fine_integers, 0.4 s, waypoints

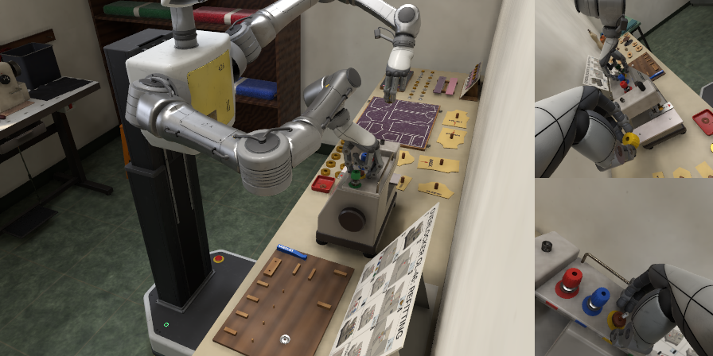R 567 4 244, 0 0 -100, 100 1 0, 34, tips 14 26 134, 25 76 136, 7 76 136, -11 43 71. L 567 322 327, 0 0 -100, -12 99 0, 13, tips 16 -34 134, 25 -67 135, 7 -61 136, -11 -47 60. Base. Camera 804 -996 894, -38 74 -55, 90 44 -4
56699,409,24421,-22151,-22272,46,3400,1450,2594,13434,2527,7628,13590,719,7599,13569,-1055,4302,7084,56679,32196,32694,-1957,31327,-10,1326,1588,-3431,13414,2548,-6664,13467,708,-6091,13565,-1064,-4676,6043,0,0,0

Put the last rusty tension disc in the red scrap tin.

56689,341,23936,-22109,-22326,10,3377,1445,2631,13435,2525,7634,13588,716,7592,13594,-1056,4294,7023,56665,32190,32707,-1957,31326,-14,13,1092,-4731,13068,2518,-6073,13279,643,-5534,13347,-1063,-4683,6044,4,-7,-1
